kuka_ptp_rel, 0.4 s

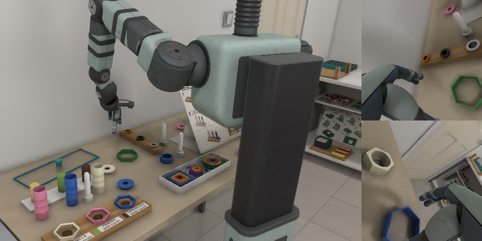R joints 89 57 23 57 9 3 -24, 488 -623 53, 1 1 -100, 73 -68 0, 76, tips 12 -5 104, 20 84 106, 5 83 105, -9 34 55. L joints 121 14 -3 109 -22 16 -46, 500 194 147, -1 -1 -100, -86 51 0, 81, tips 12 9 104, 20 -87 105, 5 -88 105, -8 -34 55. Torso joints 806. Base. Camera -666 639 681, 78 -49 -38, -51 -86 5

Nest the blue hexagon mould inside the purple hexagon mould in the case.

R: PTP_REL {A1 -7.55, A2 -2.44, A3 1.85, A4 -5.36, A5 -2.79, A6 -0.84, A7 3.34}
R: GRIP(75.2)
L: PTP_REL {A1 -0.04, A2 0.03, A3 -0.02, A4 -0.06, A5 -0.04, A6 -0.04, A7 -0.03}
